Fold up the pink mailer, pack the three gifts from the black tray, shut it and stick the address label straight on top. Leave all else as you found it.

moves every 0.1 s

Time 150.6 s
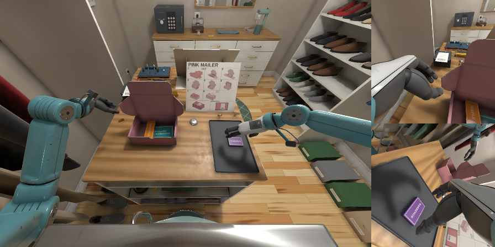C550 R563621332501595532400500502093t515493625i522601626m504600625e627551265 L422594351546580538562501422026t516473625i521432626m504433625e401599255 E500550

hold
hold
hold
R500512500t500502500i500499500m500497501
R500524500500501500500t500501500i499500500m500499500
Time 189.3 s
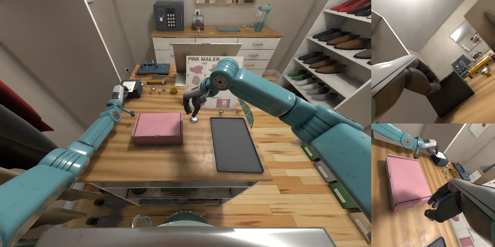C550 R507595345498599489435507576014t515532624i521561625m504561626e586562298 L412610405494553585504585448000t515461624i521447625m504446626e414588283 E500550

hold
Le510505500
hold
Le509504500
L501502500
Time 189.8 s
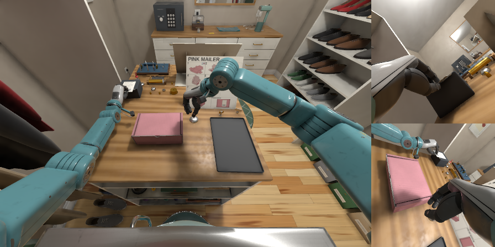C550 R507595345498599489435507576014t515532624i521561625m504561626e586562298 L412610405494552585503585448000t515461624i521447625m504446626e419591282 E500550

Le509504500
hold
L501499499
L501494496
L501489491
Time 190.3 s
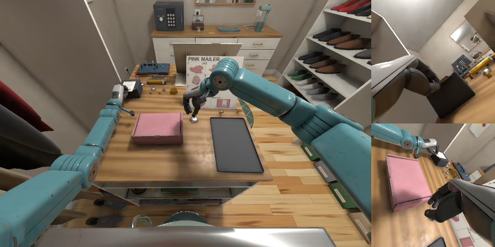C550 R507595345498599489435507576014t515532624i521561625m504561626e586562298 L412609405494553585504585447000t515460624i521447625m504446626e421592281 E500550

L502485485
L501482481
L501483480t501494498i499506497
L501483479
L502482479
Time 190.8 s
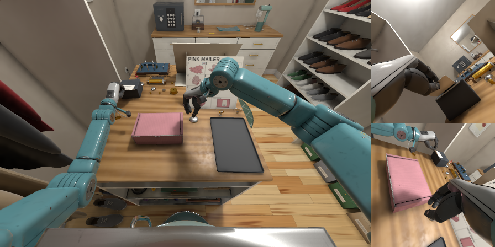C550 R507595345498599489435507576014t515532624i521561625m504561626e586562298 L413600395494553584504585447000t515459623i521448624m504447625e420600270 E500550

L502479480e495509483
L502474481e493506485
L508469477e497507484
L517466471e504509483
L529474467e515513480
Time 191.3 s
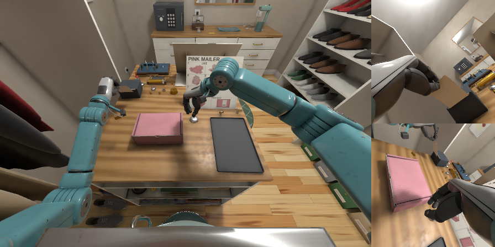C550 R507595345498599489435507576014t515532624i521561625m504561626e586562298 L417586382494553585503585447000t515459623i521448624m504447625e419605261 E500550

L537486465e521515477
L542495465500501500500e520514474
L544498465e514512474
L545499465500502500500e510509475
L545500465e508507476
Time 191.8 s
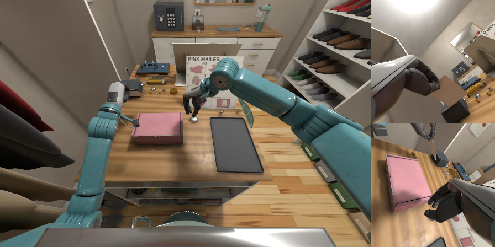C550 R507595345498599489435507576014t515532624i521561625m504561626e586562298 L439582363495553584503585447000t515459623i521448624m504447625e427612248 E500550

L545500465e506505478
L545500465500502500500e504504480
L545501467e504503484
L546503469e505502488
L544506476500501499500e505501494
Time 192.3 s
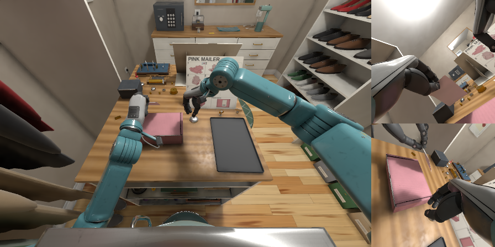C550 R507595345498599489435507576014t515532624i521561625m504561626e586562298 L463582345497553584502585447000t515459623i521448624m504447625e431614238 E500550

L538509485500502499500e504500501
L525508493e501500504
hold
L502501500
R500500500
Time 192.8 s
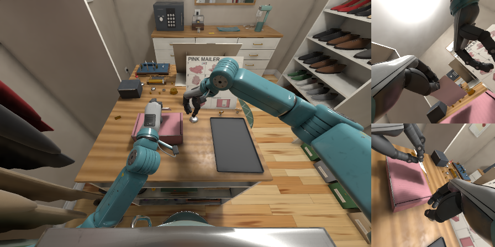C550 R507595345498599489435507576014t515532624i521561625m504561626e586562298 L474585341498553585502585447000t515459623i521448624m504447625e432614238 E500550

hold
L501505500500499501500e498500500
L503513500500497502500e497500502
R490502504501496499500 L504518498500497502500e493499501
R477505509502490498500 L502520496e491499496
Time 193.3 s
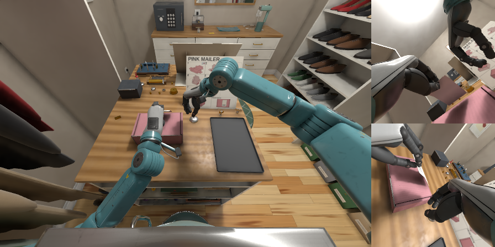C550 R505596346498599489434507574014t515532624i521561625m504561626e584562299 L475589340495553584501585447000t515459623i521448624m504447625e430614239 E500550

R468507512502486497500 L500520493e493500489
R465507513502485497500 L500519489e495500485
R465507512503484497500 L500518488
R464508508503484497500 L500519489
R465511503502486497500 L500519490
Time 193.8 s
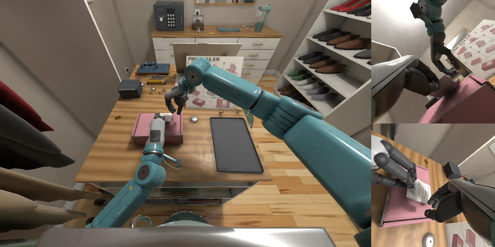C550 R488600352507600493416509553014t515532624i521561625m504561626e564559304 L475600335495553584501585447000t515459623i521448624m504447625e427614232 E500550

R467515499502489497500 L501517491
R477519498502493499500 L501511494
R490521499501497500500 L500505498
R498515500
L500500500
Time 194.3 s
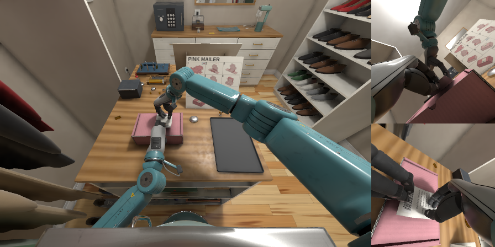C550 R478608352510599496410510543014t515532624i521560625m504561625e553561303 L475605333494553584501585447000t515459623i521448624m504447625e427613228 E500550

R501500499
R501494499
R501493492
R501496482
R501504483 Lt501494499i500506498m500504498
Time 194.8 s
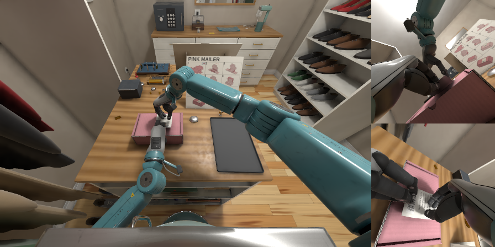C550 R478606348510599496411510544014t515532624i521561625m504561625e556562303 L476605333495553584501585447000t515459623i521448624m504447625e427613228 E500550

R500509493
R500509499
hold
Lt501492497
Ri500503501
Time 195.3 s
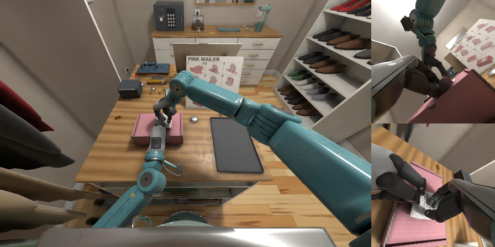C550 R478609346509600497411510544013t515532624i521560625m504561625e557564302 L475605333494553584501584447000t515460624i521449624m504448625e427613228 E500550

R501503500m500501500
R501503500500500499500
Ri501504501 Lt501492498m500503499
L500499500496500499500t500496499i500502499m500501499
L499499501489501499500t500501500i500499500m500499500
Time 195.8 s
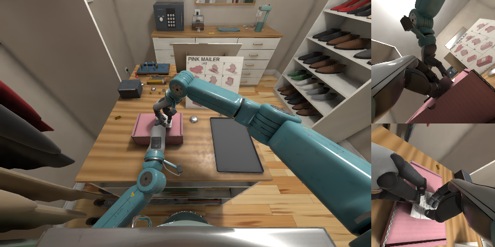C550 R478609346510599497411510544014t515532624i521560625m504561625e557564302 L475605333495555583502583445000t515460624i521449624m504448625e427614229 E500550

Ri500504501 L499499502485502499500
Ri500504501 L499500503484502499500t500502500i500498500m500498500
L500500501486501499500t500503500i500498500m500497500
Ri500505501 L500501498488501499500t500505500i500496500m500496500
Rm500501501 L500500496490500499500t500507500i500494500m500493500
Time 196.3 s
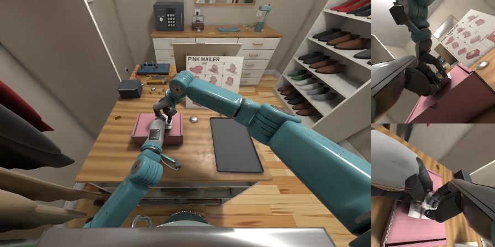C550 R478609346510599497411510544014t515532624i521560625m504561625e557564302 L475606333498575566501566425004t515464624i521446624m504445625e429614234 E500550

L500499493492500499500t500506500i500494501e501500506
L500499491493500500500t500505500e498500506
L500499491493500500500t500504500e497499507
L500499493495500500500e498499505
hold
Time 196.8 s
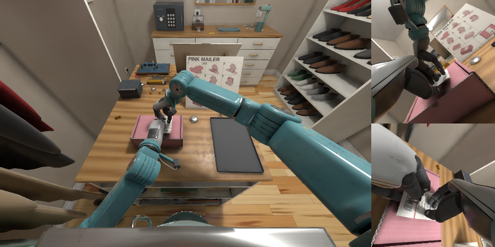C550 R478608346510599497410510543014t515532624i521561625m504561625e557564302 L476606329499583556501556417015t515469624i521440625m504439625e428613237 E500550

L500499498
Ri500504502 Lt500498500i500499500
Lt500497500
R501505500
R501507500i500504501 Lt500498500
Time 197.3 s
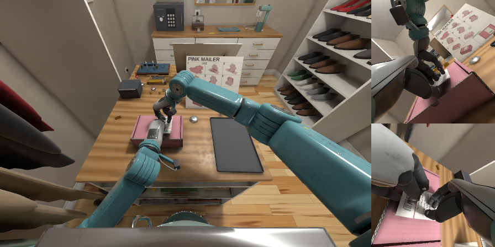C550 R478608346509600497410510543015t515532624i521561626m504562626e557564303 L476606328499583556501556417014t515469624i521439625m504439625e428614237 E500550

L500501500498500500500
L500501498495500500500
L500500497494501500500
Rm500501500 L500500496494501500500e497499510
L500500496494501500500e494498513
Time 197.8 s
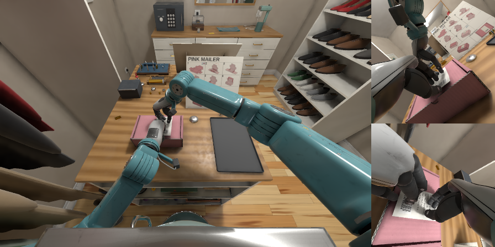C550 R478608346509600497410509544014t515532624i521561626m504561625e557564303 L476606327499587550501550413013t515467624i521439625m504439625e428613240 E500550

Ri501505501 L499501496493501500500e495498512
R502507500i501506501 Le497498508
L500500499498500500500
L500500500
hold
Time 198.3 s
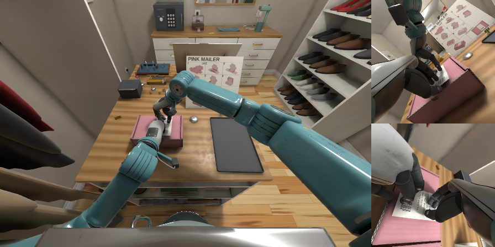C550 R478608346509600497410509544014t515532624i521561625m504562625e557564303 L476606325500590544500544410013t515467624i521439625m504439625e427613243 E500550

Lt500502500i500498500m500498500
L493497500503498500500t500507500i500493500m500493500
L483493498507496501500t500513500i500488500m500487500
R501502500499501499500 L474493497511494501500t500517500i500484500m500484500
R501495500499502499500 L468495499514493501500
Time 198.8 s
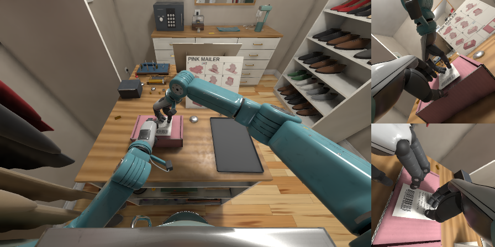C550 R478608346509599496411510544015t515532624i521563626m504562625e557564302 L467604324496584554505554416041t515481624i521425625m504425625e423612238 E500550

R501492492m499500500e506495502 L466496501515493502500
R501494480i499500500m500499500e512498501 L466496503515493502500
R501499472i499496499 L466497506515492502500e478491481
R501500471 L466498508515492502500e482492485
R500505480i500497499 L464499511512493502500e482492490
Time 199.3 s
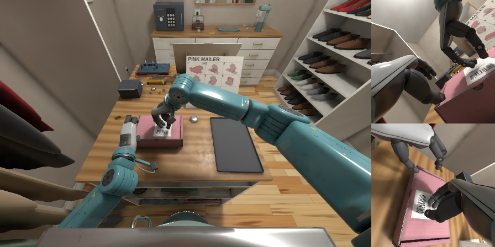C550 R478606336510599497411510545015t515532624i521563626m504561625e562564302 L450601328485568572513573433050t515486624i521421625m504421625e410608227 E500550

R500510492 L462498513508495501500
R500509498 L462496513505497501500
L465497511
R500498500 L477497507500500500500
R500492500m500501500 L491499503
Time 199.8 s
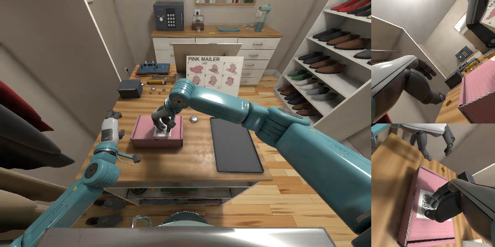C550 R478608334510599496411510545014t515532624i521561625m504561625e563566302 L432599334482562576515579440050t515486624i521421625m504421625e399602226 E500550

R500491494
R500496484 L500500500
R500503485
R500509493
R500510499
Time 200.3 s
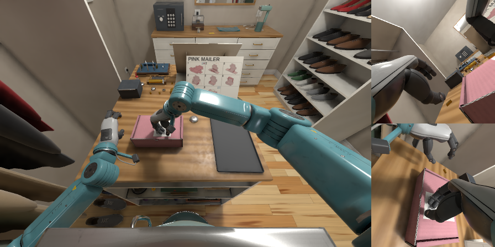C550 R478609329510599496411510545015t515532624i521562625m504562625e564567301 L432599334481562576515579440050t515486624i521421625m504421625e399602226 E500550

R500505500500501500500t500498500i500502500m500502500
R503493501500505502500t500493500i500508500m500508500
R507481502499511506500t500487500i500516500m500515500
R513473503498516509500t500484500i500517500m500516500
R520473504498517510500i500511500
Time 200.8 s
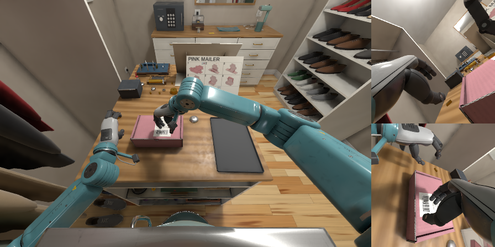C550 R481602329501600494418504557039t515521624i521575625m504574625e569567301 L432599334481562576515579440050t515486624i521421625m504421625e399602226 E500550

R528475505498517510500
R535476506498517510500m500501500
R542478508497516509500
R548479509497516509500e545496484
R548483508498514508500
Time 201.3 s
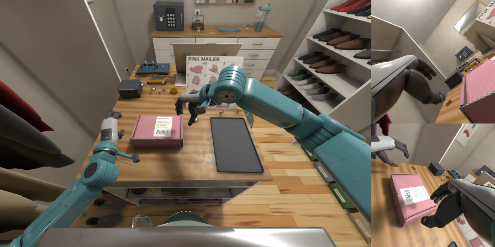C550 R500589333481598493440494580050t515514624i521579625m504579625e590567295 L432599334482562576515579440050t515486624i521421625m504421625e399602226 E500550

R543487507499512506500
R528493505499507504500
R512497503
hold
R499500500
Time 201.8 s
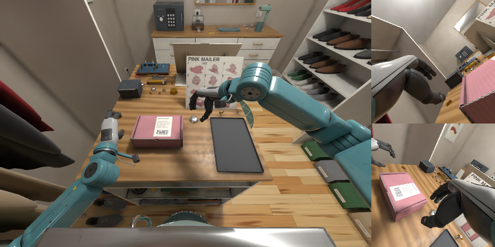C550 R512586335474596495450491586050t515514624i521579625m504579625e600566289 L432599334481562576515579440050t515486624i521421625m504421625e399602226 E500550

hold
hold
hold
hold
hold
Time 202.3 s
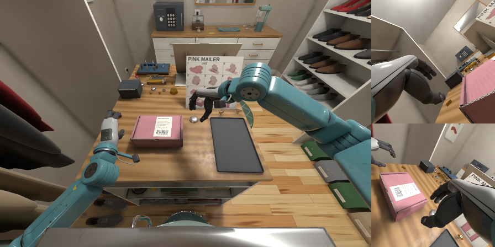C550 R512586335474596495450491586050t515514624i521579625m504579625e600566289 L432599334481562576515579440050t515486624i521421625m504421625e399602226 E500550

hold
hold
hold
hold
hold
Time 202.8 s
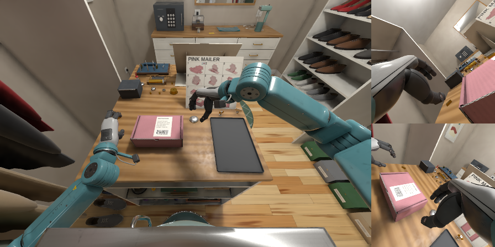C550 R512586335474596495450491586050t515514624i521579625m504579625e600566289 L432599334481562576515579440050t515486624i521421625m504421625e399602226 E500550

done
